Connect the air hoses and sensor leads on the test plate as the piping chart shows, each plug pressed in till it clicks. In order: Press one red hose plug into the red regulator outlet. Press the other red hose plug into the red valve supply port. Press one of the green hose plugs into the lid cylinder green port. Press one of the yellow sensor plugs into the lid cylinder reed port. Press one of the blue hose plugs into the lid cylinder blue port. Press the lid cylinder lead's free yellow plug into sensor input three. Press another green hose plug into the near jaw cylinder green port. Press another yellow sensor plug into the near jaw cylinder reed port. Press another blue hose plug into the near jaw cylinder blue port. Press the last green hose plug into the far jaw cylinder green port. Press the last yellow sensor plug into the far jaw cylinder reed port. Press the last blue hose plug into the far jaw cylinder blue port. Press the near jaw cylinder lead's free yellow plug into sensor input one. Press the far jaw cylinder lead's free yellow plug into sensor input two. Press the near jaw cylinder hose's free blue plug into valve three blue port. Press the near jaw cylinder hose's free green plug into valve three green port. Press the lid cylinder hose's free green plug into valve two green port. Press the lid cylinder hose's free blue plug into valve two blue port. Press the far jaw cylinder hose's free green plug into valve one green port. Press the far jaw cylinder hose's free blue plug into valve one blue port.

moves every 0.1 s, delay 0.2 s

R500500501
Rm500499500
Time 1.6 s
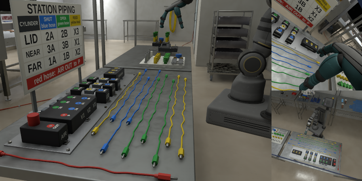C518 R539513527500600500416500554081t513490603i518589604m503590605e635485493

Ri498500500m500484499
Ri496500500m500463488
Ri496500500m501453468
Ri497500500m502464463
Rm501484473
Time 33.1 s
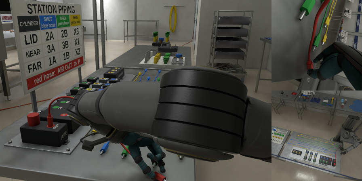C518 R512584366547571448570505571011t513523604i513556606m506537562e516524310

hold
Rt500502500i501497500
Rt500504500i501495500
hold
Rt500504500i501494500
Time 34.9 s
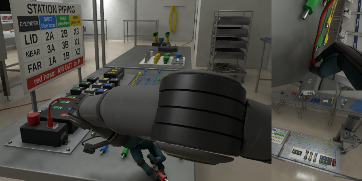C518 R512586366548571449570505571001t513530604i513551606m506537557e516525310

R508464507500490515500t500510497i502487496m500500498e524466486
R510471507500488517500t500513495i502485494m500501498
R511477506500486518500t501516494i502483493
R512479506500486519500t501514495i503485494
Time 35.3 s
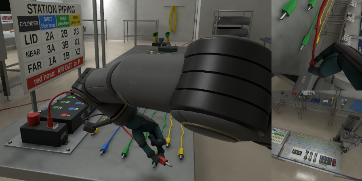C518 R513574368543577452564512576003t513528605i514549606m506537554e522515307

R512480506500486519500t500512496i502489496
R512480507500487519500t500515495i502486495
R512480507500487519500t501517494i502484494
R512480507500487519500t501519493i503482493
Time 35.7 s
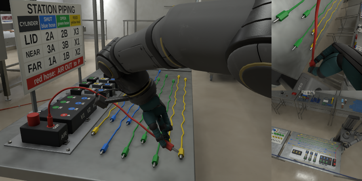C518 R517566370531585458546525585003t514528604i514549606m506538553e534502302

R512481507500487519500t502521492i504480491
R512481507501487519500t502523490i504478489
R510481509501487519500
R508482511501487519500i504478490
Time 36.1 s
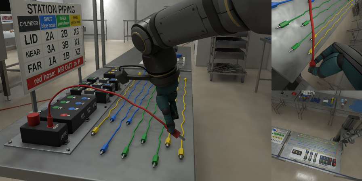C518 R521560372517591462524534591003t513528604i513549606m506538553e549494300

R503483516500487519500
R498485521500487519500e513492511
R489488530500487518500e504490523
R480491537500487518500t501515494i502483493e499488535
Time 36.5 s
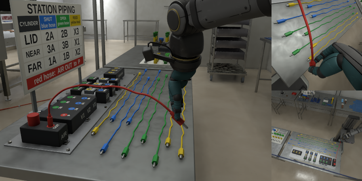C518 R523553376501593464501536593002t514529604i514549606m506538553e559491298

R469494544501489518500t501513496i502485495
R460497546501490518500t501515494i503483493
R452499544502493517500t501518493i503481492
R447499540503495518500t502520492i504479491
